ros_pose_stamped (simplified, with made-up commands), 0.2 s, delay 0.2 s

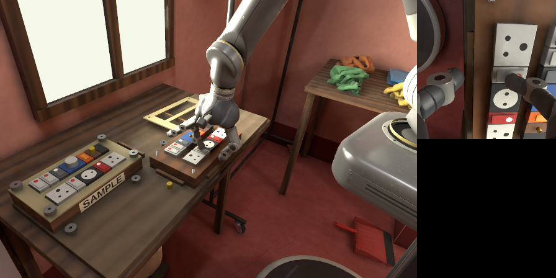R 462 206 90, 8 3 -100, 95 30 9, 49, tips 0 -40 176, 30 123 159, 0 32 174, -30 119 162. Camera 4 662 566, 59 -57 -57, -66 -75 7
pose: {position: {x: 0.4616, y: 0.2058, z: 0.0898}, orientation: {x: 0.592, y: 0.805, z: 0.035, w: 0.025}}
gripper: {position: 0.0487}
thumb: {thumb_x: 0.0000, thumb_y: -0.0396, thumb_z: 0.1759}
index: {index_x: 0.0303, index_y: 0.1227, index_z: 0.1589}
middle: {middle_x: 0.0000, middle_y: 0.0323, middle_z: 0.1735}
ring: {ring_x: -0.0303, ring_y: 0.1187, ring_z: 0.1622}

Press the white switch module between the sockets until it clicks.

pose: {position: {x: 0.4584, y: 0.2042, z: 0.0850}, orientation: {x: 0.592, y: 0.805, z: 0.015, w: 0.012}}
gripper: {position: 0.0639}
thumb: {thumb_x: 0.0000, thumb_y: -0.0390, thumb_z: 0.1755}
index: {index_x: 0.0303, index_y: 0.1245, index_z: 0.1571}
middle: {middle_x: 0.0000, middle_y: 0.0479, middle_z: 0.1835}
ring: {ring_x: -0.0303, ring_y: 0.1244, ring_z: 0.1565}
